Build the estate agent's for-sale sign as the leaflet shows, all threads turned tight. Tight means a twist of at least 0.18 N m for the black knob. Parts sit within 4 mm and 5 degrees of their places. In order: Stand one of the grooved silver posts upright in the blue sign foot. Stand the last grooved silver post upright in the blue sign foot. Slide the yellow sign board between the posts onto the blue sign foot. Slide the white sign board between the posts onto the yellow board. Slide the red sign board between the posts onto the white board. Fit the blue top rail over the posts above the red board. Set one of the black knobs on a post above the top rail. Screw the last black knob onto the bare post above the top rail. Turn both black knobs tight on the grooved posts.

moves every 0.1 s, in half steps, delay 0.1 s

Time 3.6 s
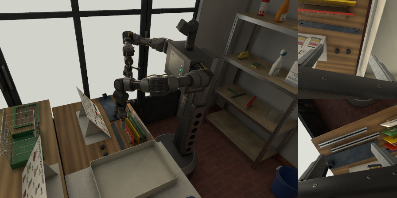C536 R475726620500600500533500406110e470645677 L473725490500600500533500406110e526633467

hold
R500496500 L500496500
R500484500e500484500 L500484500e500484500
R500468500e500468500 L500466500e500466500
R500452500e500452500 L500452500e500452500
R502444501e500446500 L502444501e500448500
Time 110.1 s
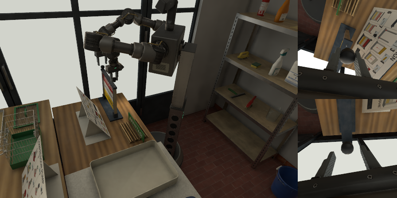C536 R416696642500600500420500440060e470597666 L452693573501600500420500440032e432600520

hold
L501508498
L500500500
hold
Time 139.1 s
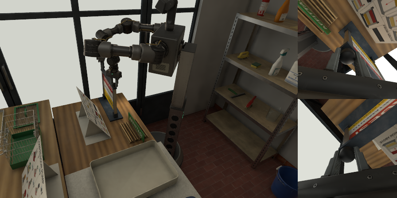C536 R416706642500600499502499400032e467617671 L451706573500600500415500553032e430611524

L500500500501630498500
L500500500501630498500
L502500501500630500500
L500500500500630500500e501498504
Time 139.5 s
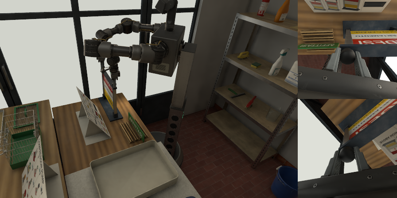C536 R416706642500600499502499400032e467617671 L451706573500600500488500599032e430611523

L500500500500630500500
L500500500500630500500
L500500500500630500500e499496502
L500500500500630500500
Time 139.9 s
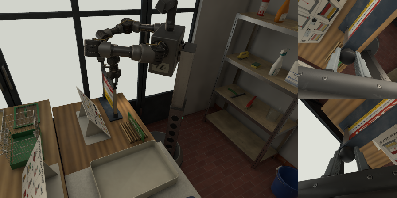C536 R417706642500600499502499400032e467617671 L451706573500600500577500563032e430611524

L500500500501628498500
L500500500501630498500
L500500500501632498500e501498498
L500500500501630498500
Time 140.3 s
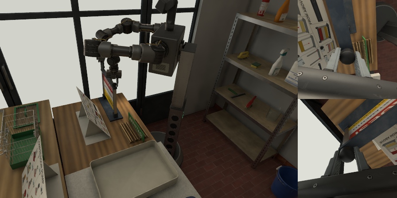C536 R416706642500600500502500400032e467617671 L452706573500600500600500491032e430611524

L500500500500632500500
L500500500500630500500e501498504
R502500501500512500500 L499500502500632500500
R500500500500520500500 L500500500501624498500
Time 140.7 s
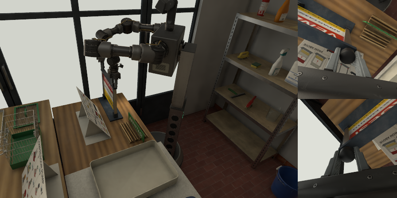C536 R417706642500600499502499400033e467617671 L451706573500600500547500412034e430611524

L502500501501582498500
L500500500500538500500
hold
R499500502500504500500
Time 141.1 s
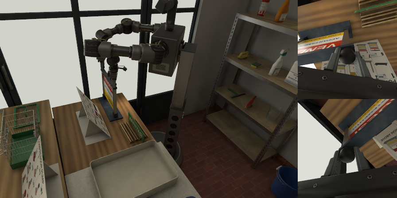C536 R417706642500600499495499400033e467618671 L451706573501600500502500400032e430611524

hold
R499500502500504500523 L502500501500502500523
hold
hold
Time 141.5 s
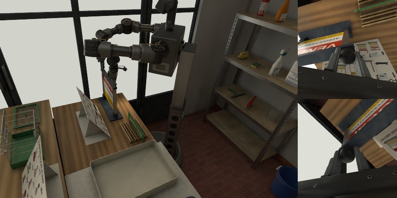C536 R417706642500600499494499400034e467618671 L451706573500600500502500400032e430611524

L500500500
hold
hold
hold
hold
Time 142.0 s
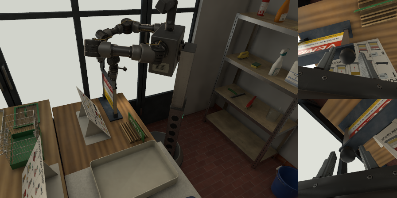C536 R416706642500600499493499400056e467618671 L451706573501600499501499400055e430611524

R502482501 L500480500
R502460501e503466503 L500460500
R500438500e503446499 L502440501e509444492
R503432499e505444498 L503434499e511438493
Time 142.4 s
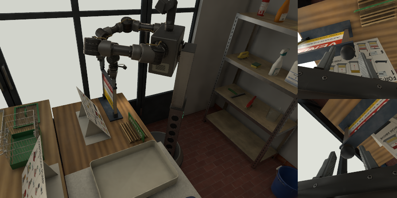C536 R416701642500600499493499400056e467615672 L451701573501600500501500400055e430608523

R501436498e505446498 L502438501
R503458499e505462498 L502458501
R500476500e503476497 L500476500
Re501488496 L498490499
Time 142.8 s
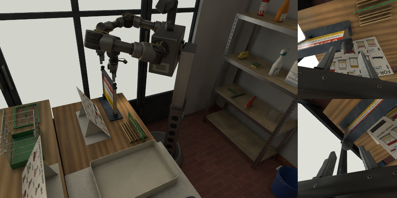C536 R417690642500600500493499400056e469604672 L452690573500600500501500400055e433597521

hold
hold
hold
hold
hold
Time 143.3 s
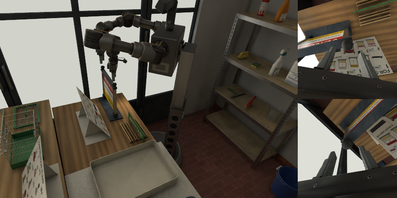C536 R417689642500600499493499400056e469604671 L451690573501600500501500400055e433597521

hold
hold
hold
hold
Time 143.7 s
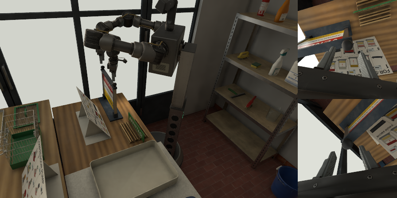C536 R417690642500600499493499400056e469604671 L451690573501600500501500400055e433597521

hold
hold
hold
hold
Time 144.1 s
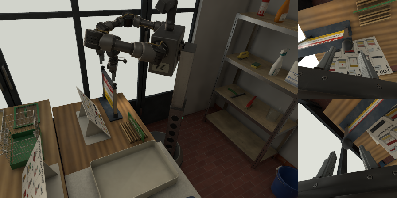C536 R417690642500600499493499400056e469604671 L452690573501600500501500400055e433597521

done
